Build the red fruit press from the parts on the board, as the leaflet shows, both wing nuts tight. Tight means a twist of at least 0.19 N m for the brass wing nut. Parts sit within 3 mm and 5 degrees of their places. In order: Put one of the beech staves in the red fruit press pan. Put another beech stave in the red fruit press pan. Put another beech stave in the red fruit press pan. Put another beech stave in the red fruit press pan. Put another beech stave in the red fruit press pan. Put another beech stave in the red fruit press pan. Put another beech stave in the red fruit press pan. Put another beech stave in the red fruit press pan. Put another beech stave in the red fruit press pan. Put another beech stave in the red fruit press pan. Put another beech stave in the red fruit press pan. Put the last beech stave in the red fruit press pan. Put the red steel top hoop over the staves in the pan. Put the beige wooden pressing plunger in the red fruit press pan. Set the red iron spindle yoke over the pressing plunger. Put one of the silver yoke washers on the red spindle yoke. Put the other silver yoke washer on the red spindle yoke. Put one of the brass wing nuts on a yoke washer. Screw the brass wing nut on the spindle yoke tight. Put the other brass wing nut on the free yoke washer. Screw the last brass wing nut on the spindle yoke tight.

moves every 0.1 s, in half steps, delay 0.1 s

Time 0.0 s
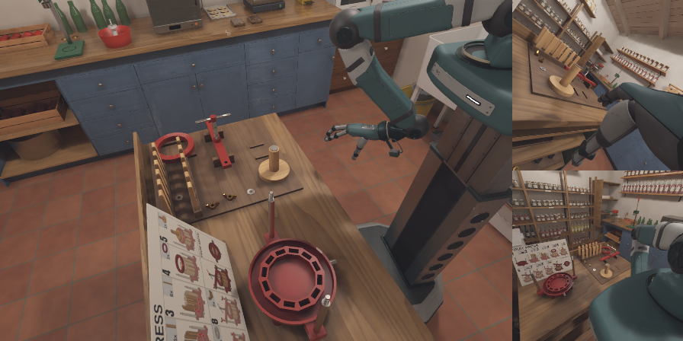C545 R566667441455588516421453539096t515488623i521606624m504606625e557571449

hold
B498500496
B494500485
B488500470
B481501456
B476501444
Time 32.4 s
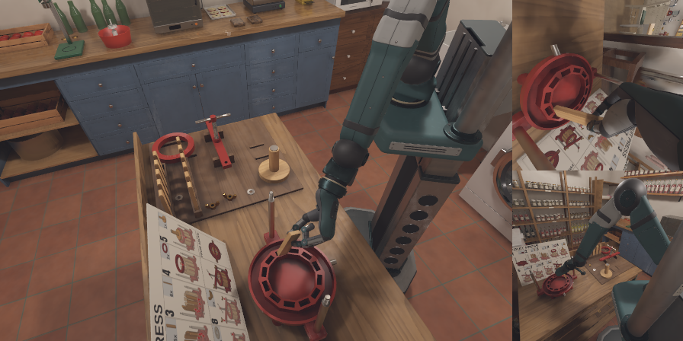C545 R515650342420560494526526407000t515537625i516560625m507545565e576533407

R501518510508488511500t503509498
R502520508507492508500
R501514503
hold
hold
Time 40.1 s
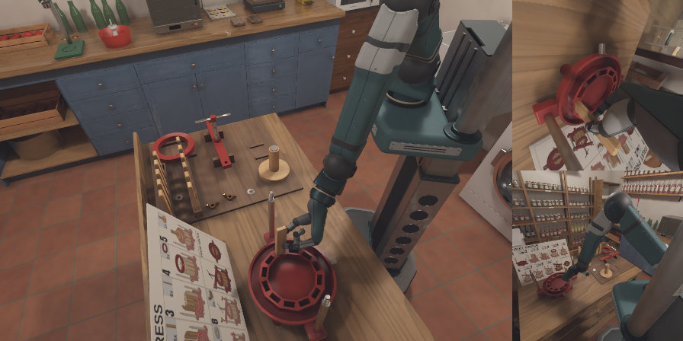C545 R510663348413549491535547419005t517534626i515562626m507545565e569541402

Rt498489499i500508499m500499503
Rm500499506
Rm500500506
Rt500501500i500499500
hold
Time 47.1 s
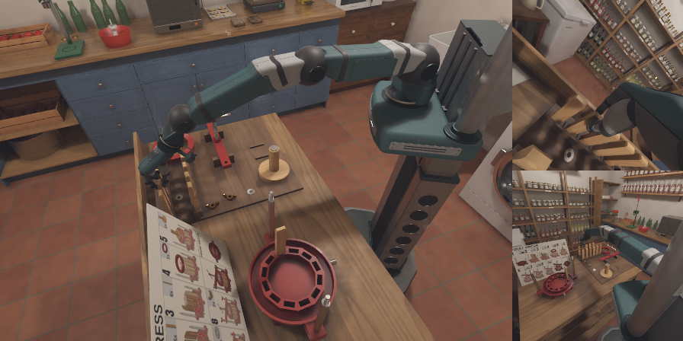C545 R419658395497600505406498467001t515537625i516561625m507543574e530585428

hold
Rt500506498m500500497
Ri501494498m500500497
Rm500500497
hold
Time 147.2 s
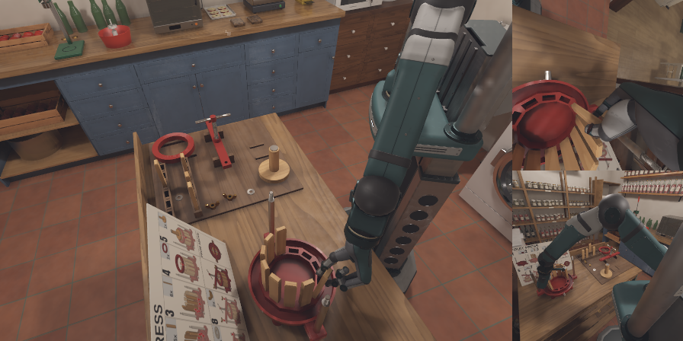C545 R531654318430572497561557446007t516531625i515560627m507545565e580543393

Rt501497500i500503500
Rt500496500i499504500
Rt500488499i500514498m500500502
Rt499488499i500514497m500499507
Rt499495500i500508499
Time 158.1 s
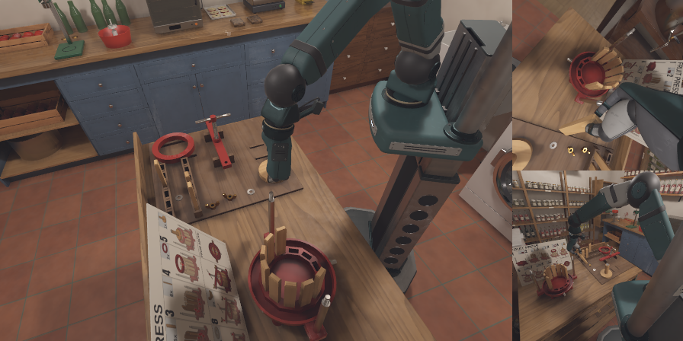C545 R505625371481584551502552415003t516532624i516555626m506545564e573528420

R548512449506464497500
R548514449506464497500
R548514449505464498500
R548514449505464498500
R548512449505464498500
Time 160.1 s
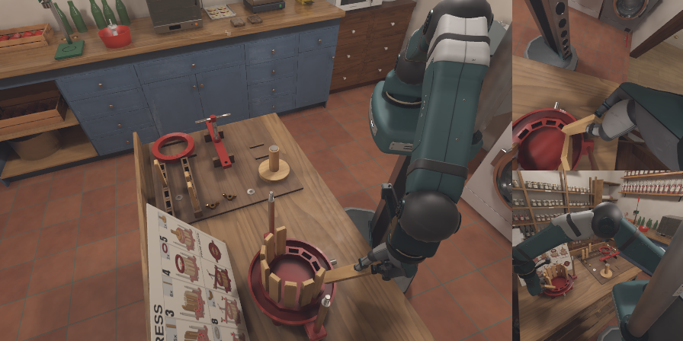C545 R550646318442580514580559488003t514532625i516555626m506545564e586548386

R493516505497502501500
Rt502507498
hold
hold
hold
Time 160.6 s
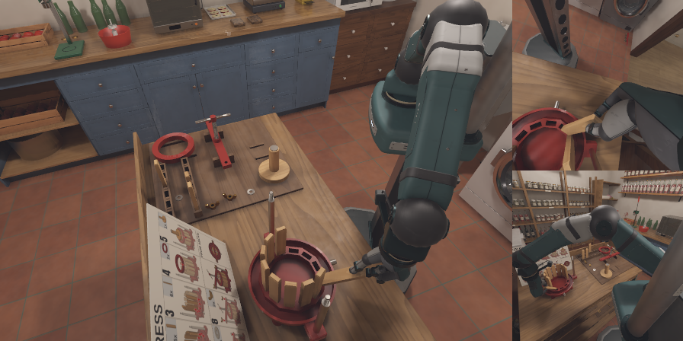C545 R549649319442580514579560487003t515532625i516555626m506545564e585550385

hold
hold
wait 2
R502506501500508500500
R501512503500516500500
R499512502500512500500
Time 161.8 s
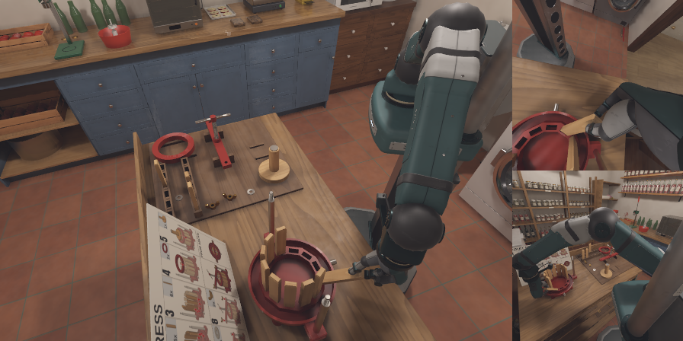C545 R549652319443580518578560481003t515532625i516555626m506545564e584551384

hold
hold
R497504501
R495506502
R485500503
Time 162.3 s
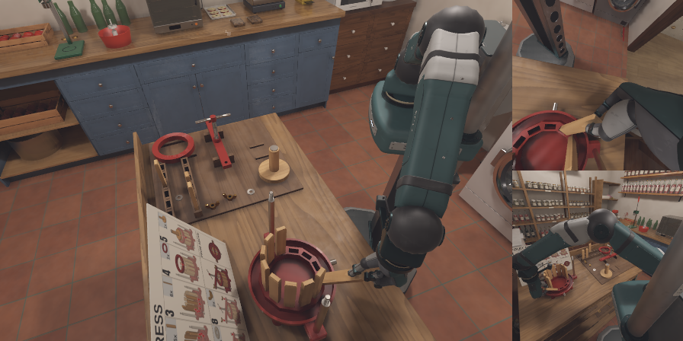C545 R548653319443580518578560481003t515532625i516555626m506545564e584552384

R474492502
R471490503
R471492507
R473492517
R474494527
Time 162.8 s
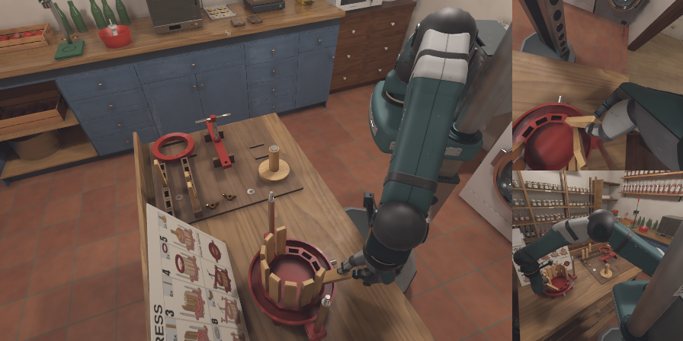C545 R542651320443580518578560481004t515531625i516554626m506545564e581553384

R475498530
R474502527
R472502519
R475502514
R482504508
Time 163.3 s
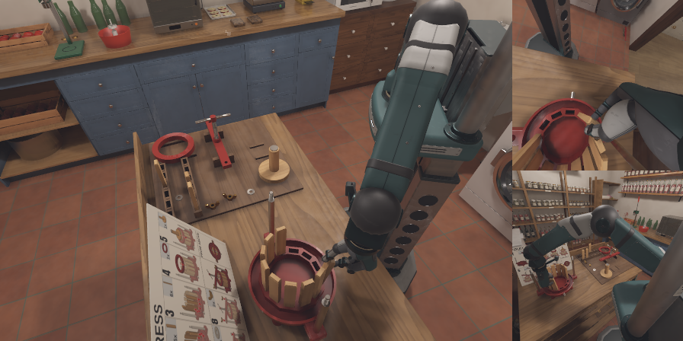C545 R535650326443580518578560481007t515529625i516557626m506545564e578550388

R491508504
R497508501
R498506499
hold
R500502500
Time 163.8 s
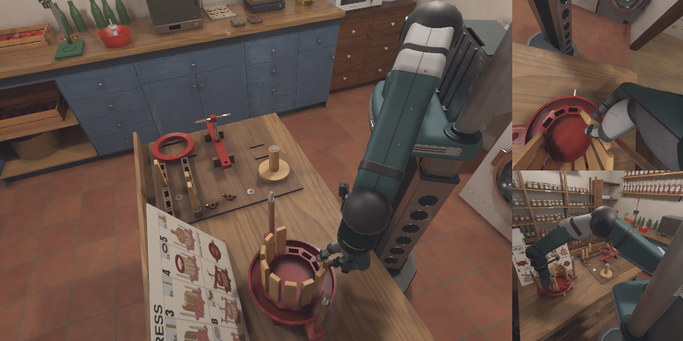C545 R533652327443580518578559481008t515528625i516558627m506545564e577551388

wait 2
Rt501506499i501495499
Rt500500501i500501500
Rt500498500i500502500
Rt500497499i499505499
Rt500492499i499513499m500500502
Rt500488498i499518498m500499505
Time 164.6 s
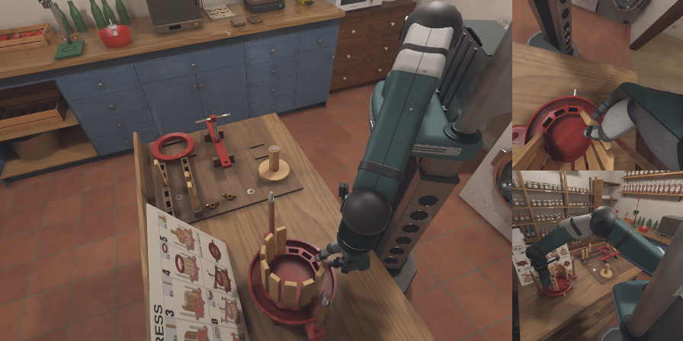C545 R533652327443580518578559481012t515525626i516560626m506545564e577551388

Rt500494499i500512499m500500504
Rt500501500i500504500m500499506
Rt500504500m500499505
Rt500504500i500498500m500499505
Rm500500502
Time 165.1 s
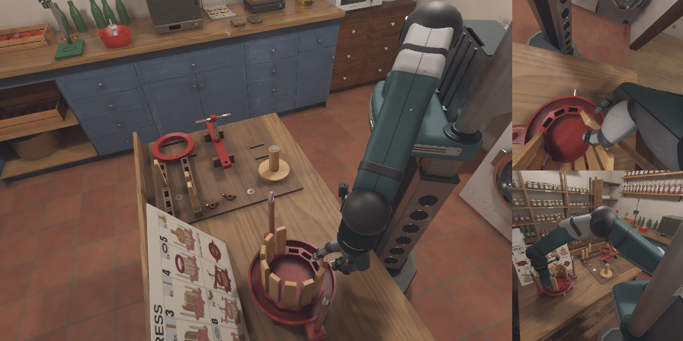C545 R533652327443580518578560481025t515519625i515574625m506544571e577551388

Rm500500502
hold
hold
R499470502
R496442503500502500500
R485440510497514501500
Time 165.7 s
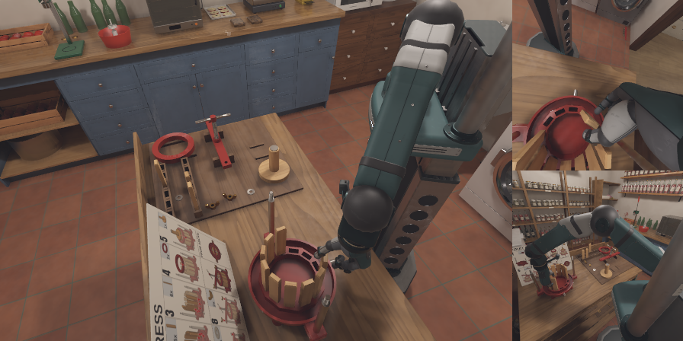C545 R533648327443580518578560481022t515521624i515573625m506543574e577550389

R472454519495524504500
R462468525494530503500
R458476527493534505500
R455478528491536504500
R455478528491536504500
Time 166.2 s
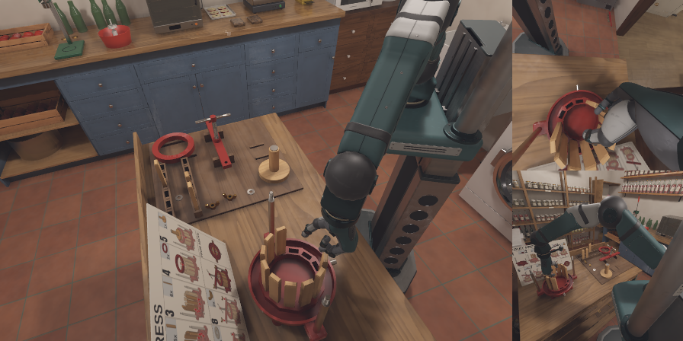C545 R524638333446580528568560459022t515521624i515573625m506543574e575544395

R457480529491536504500
R457478529491534504500
R455478528491534504500
R454478530492534502500
R454478530492536502500
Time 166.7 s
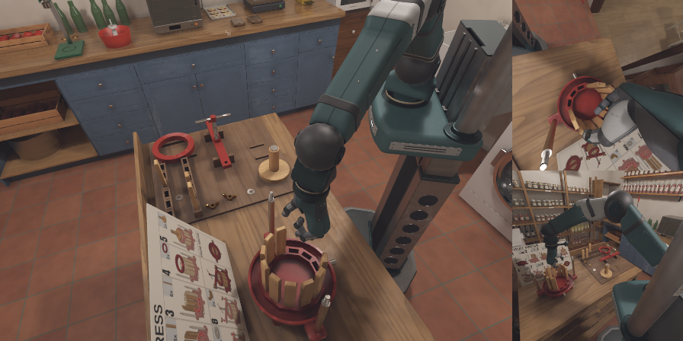C545 R512632341454580538548558434022t515521624i515573625m506543574e572540401

R454480530491536504500
R454482530489534503500
R454484530489534503500
R454488530489534503500
R453492532489534503500
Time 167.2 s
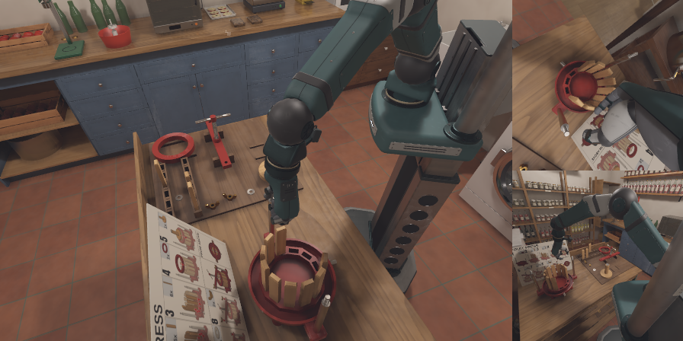C545 R501627349466583544521552418022t515521624i515573625m506543574e568538407

R455494533489534503500
R456496531489534503500
R453498532489534503500
R453502532489534503500
R453506532487534502500
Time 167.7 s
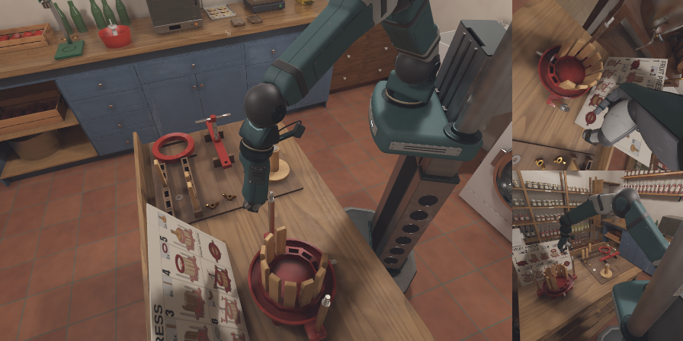C545 R489626357478587545492544411022t515521624i515573625m506543574e564538412

R454508534487534502500
R454510534486534504500
R454514534486534504500
R454516534486532504500
R454520534486532504500
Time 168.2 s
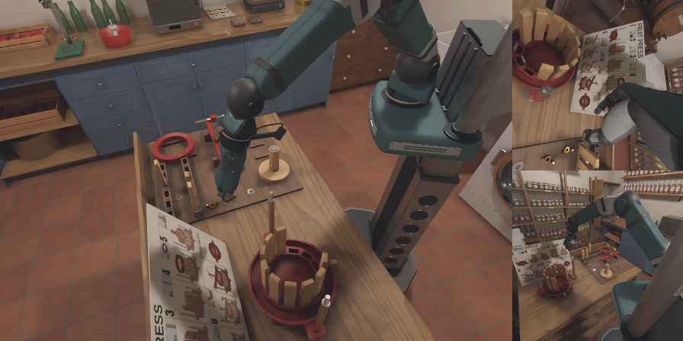C545 R477630366489591539462533414022t515521624i515573625m506543574e560539416

R453522536486534504500
R453522536485534503500
R454520534485532503500
R453520536485532503500
R452520538485532503500
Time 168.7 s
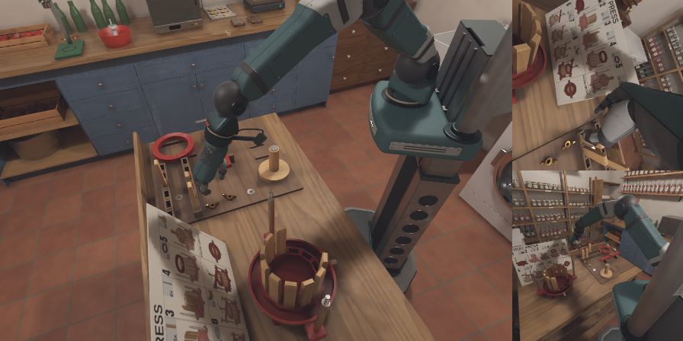C545 R465636375498596529435520427022t515521624i515573625m506543574e554542420

R453522536484532505500
R452522538484532505500
R452522538484532505500
R454524539484532505500
R454522539484530505500
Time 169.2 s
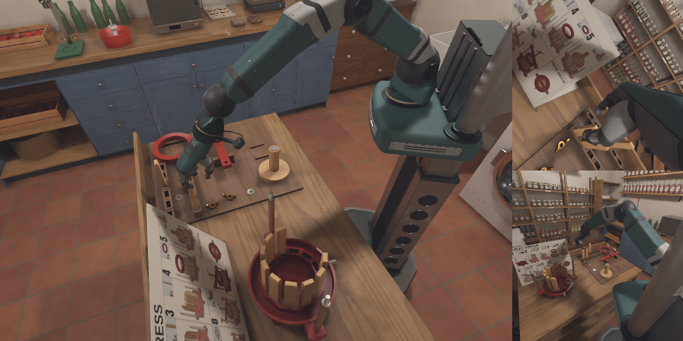C545 R452642384501599514415508448022t515521624i515573625m506543574e548547424

R455522537484530505500
R459520535484528505500
R475512521489516503500
R491502509496506503500
hold
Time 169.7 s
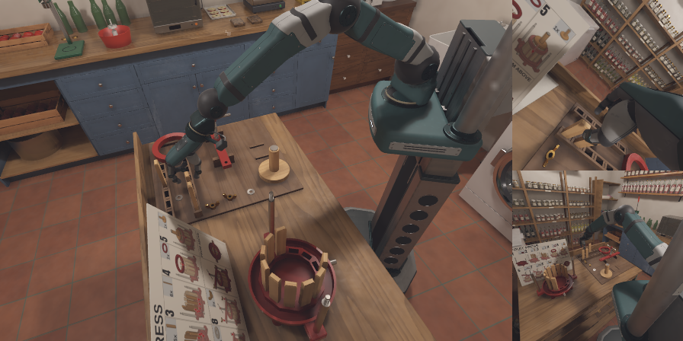C545 R442646391500600501406500467022t515521624i515573625m506543574e543552428

hold
R499526502
R500550500
R500554500
R500544500
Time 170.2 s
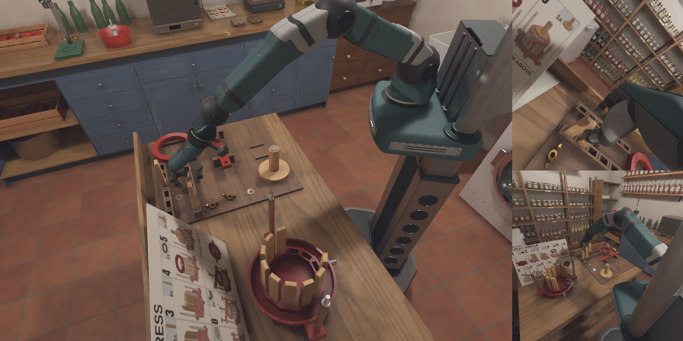C545 R442653391500600501406500467022t515521624i515573625m506543574e541555427

R502524501
hold
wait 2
Rt500504500i500496500
hold
R500500500t500504500
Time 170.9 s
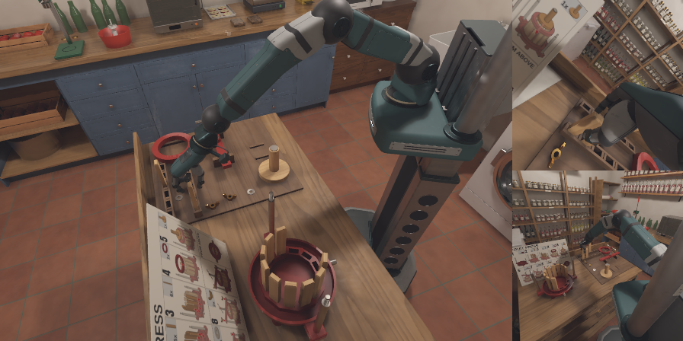C545 R443658391500600501406500467021t515522624i515572625m506543574e540558427

Rt500504500i500496500
Rt500504500i500496500
Rt500504500i500496500
Rt500504500i500496500
Rt500504500i500496500
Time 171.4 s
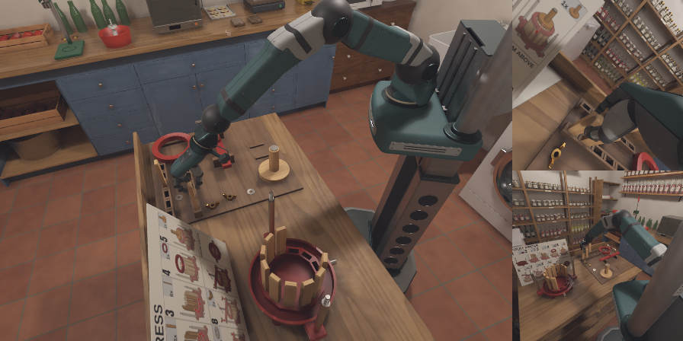C545 R443658391500600501406500467012t515528624i515566625m506543574e540558427

Rt500504500i500496500
Rt500504500i500496500
Rt500504500i500496500
Rt499504500i500495500
Rt499504500i500495500
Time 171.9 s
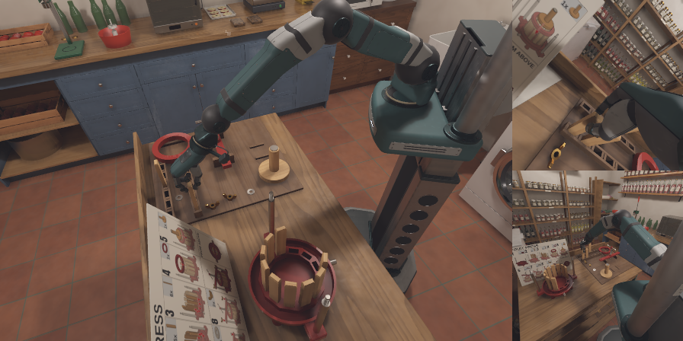C545 R443658391500600501406500467004t516534624i516561625m506543574e540558427

Rt500501500i500499500
Rt501504498i501496498m500500499
Rt501507498i501494498m500500497
hold
Rt501507498i501494498m500500497
Rm500500497
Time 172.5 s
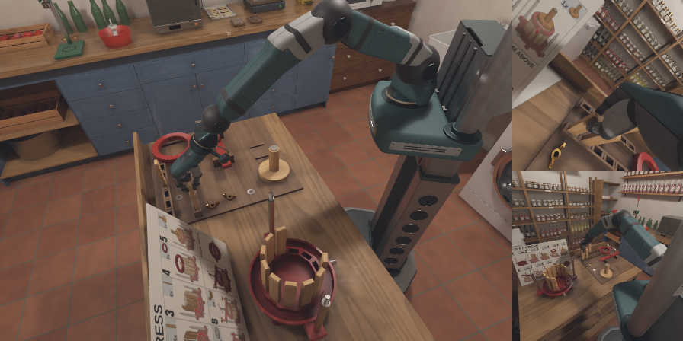C545 R443658391500600501406500467000t515536624i516559625m506543572e540558427

Rm500500497
hold
R500484500m500500497
R500458500
R512440499
R531436494499500497500m500500497
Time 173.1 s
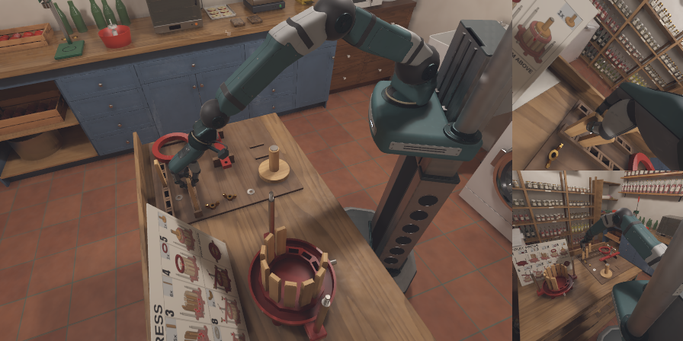C545 R443652391499600501406500467000t515536624i516559625m506544567e541556427

R554442488498500495500
R574450485498500492500
R585456482497502489500
R587456481497500489500
R590456480499500490500
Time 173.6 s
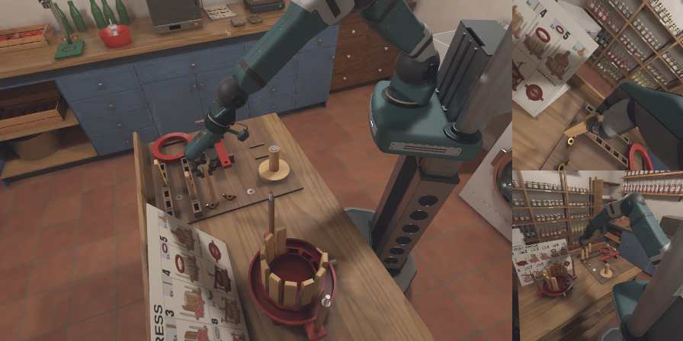C545 R460638387505600499406504467000t515536624i516559625m506544565e553540428

R590458480499500490500
R588458479499500490500
R589458478499498488500
R589458478499498488500
R590456476499498488500
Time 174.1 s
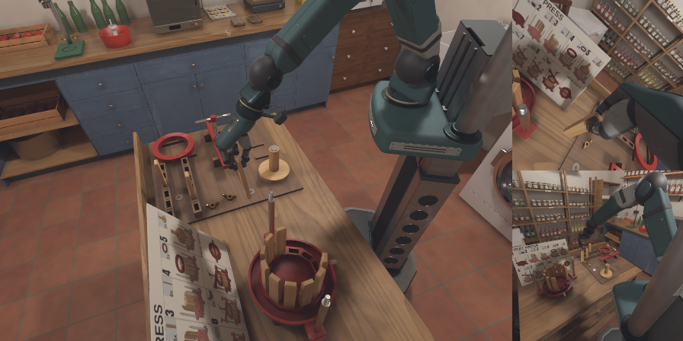C545 R485626382513599497407511466000t515536624i516559625m506544565e569526430

R588460468499498488500
R582470453500498487500
R567484434500498484500
R546500414501498482500
R531514401503500481500
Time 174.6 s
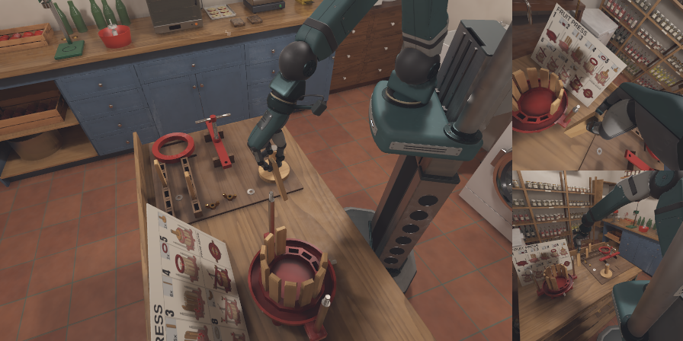C545 R505618370524597496409522464000t515536624i516559625m506544565e582520431

R524520397503502481500
R523522399504504484500
R522524400503504486500
R520536413504504488500
R514558432503502490500
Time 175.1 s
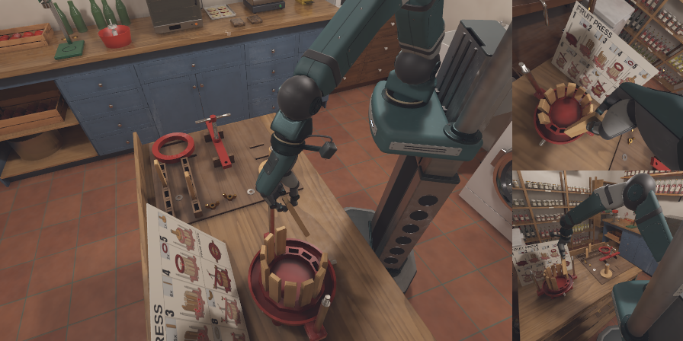C545 R511624344539592499413537467000t515536624i516559625m506544565e574529416

R513574459503502495500
R516578483501500498500
R515570497
R515558501499498502500
R512540499
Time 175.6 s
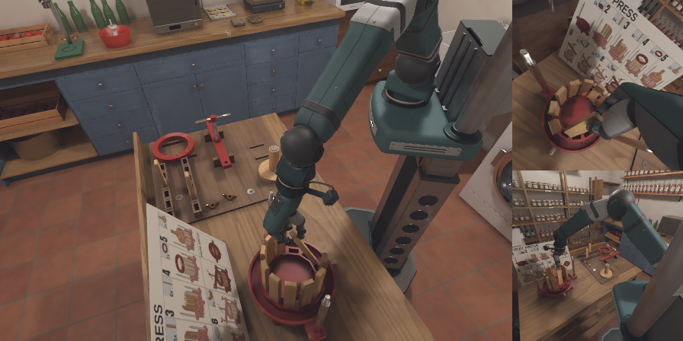C545 R515643336543590501414541468000t515536624i516559625m506544565e569539405

hold
R502502501
hold
hold
hold
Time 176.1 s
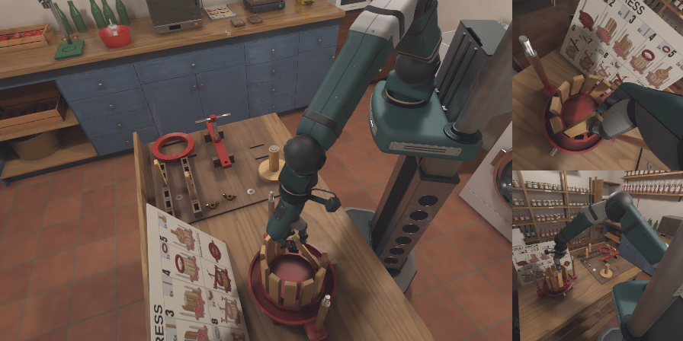C545 R516647336543590501415541468000t515536624i516559625m506544565e568541404

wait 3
R500500500500500500500
R501502503500502500500
R503508504498506499500
R503512504498508499500
R501514503
R502510501
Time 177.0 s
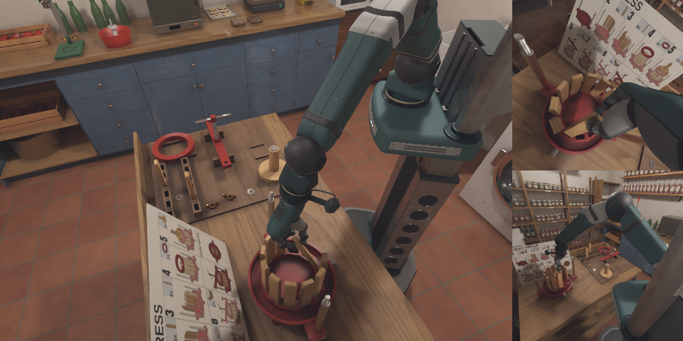C545 R517648337543590499414541470000t515536624i516559625m506544565e568541404

hold
R499500502
R496500507t502506498m500501500
R496500507
R498502504
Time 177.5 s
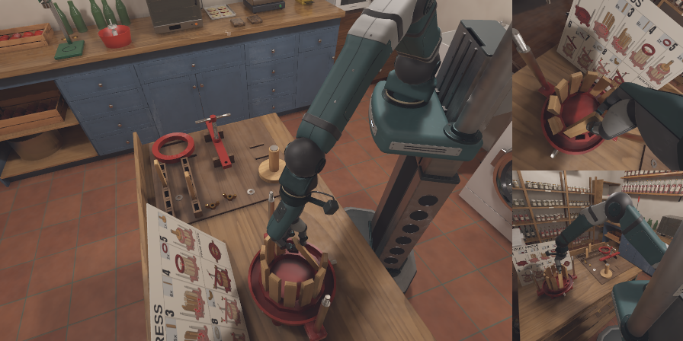C545 R516649337543590498414541471000t516536624i516559625m506544565e568541404

hold
R502506501
R510506503
R522502510
R532498508
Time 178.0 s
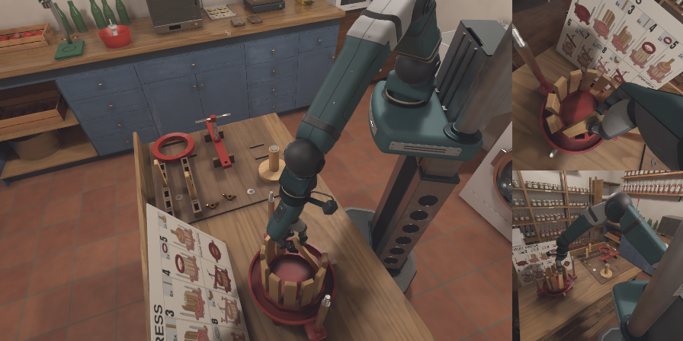C545 R517651338543590498414541471001t516536624i516558625m506545565e568541404

R539498498498500499500
R541500490499502497500
R540500490
R533502493
R520506497
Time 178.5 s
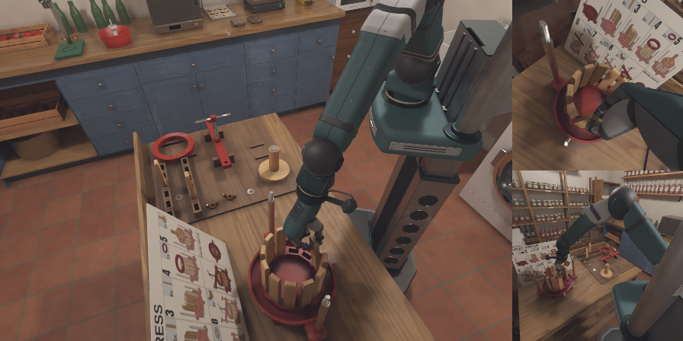C545 R527650337544590497414542471002t517535624i516559625m506545565e572537404

R510508499501500498500
R505508498
R503506499
hold
hold
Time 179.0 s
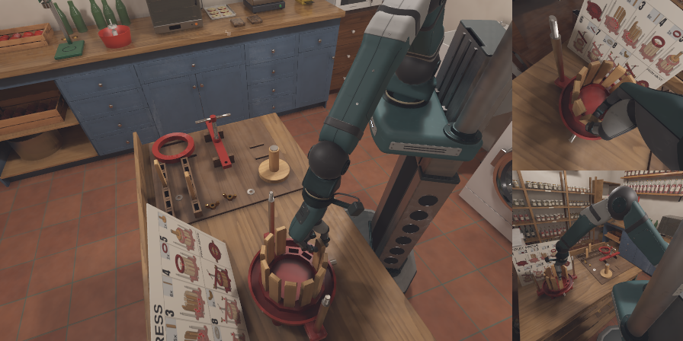C545 R529652337545589497414542471003t517534624i516559625m506545565e573538404

hold
hold
hold
R505500498
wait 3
R503500499500500500500t500505499i500496499
Rt500501500i500499500
Rt500498500i500502500
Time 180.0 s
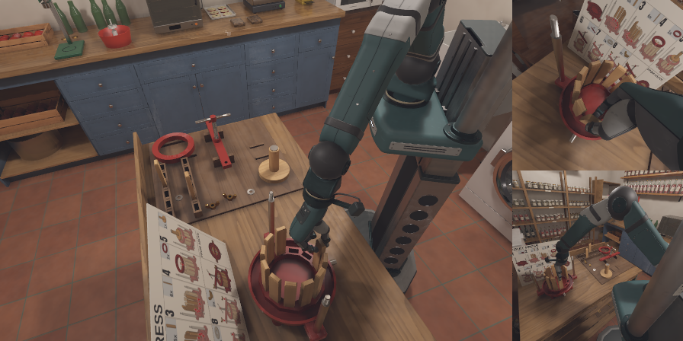C545 R529652337545589497414542471004t516533625i516559625m506545565e573537404

Rt500496500i500504500
Rt500491500i500509500m500500502
Rt500488500i500513500
Rt499491500i499509500m500498505
Rt499496500m500500506
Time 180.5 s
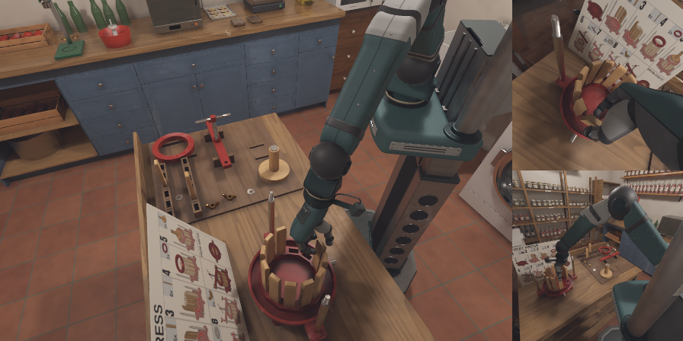C545 R530652337545589497414542471019t516523625i516570625m506545566e573538404

Rm500500506
Rm500500505
Rm500500502
Rm500500502
hold
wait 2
